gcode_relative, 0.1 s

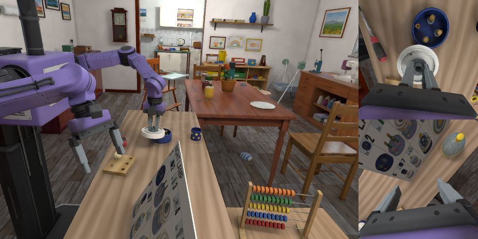R 447 -413 1002, 31 -15 -94, -63 -77 -9, 94. L 520 61 893, -4 5 -100, 99 -16 -5, 23. Base. Camera 643 -925 1328, 0 93 -37, 100 2 5

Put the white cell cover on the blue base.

T2 G91 G1 X-1.7 Y4.8 Z1.0 A0.5 B-0.2 C4.0 S0.5
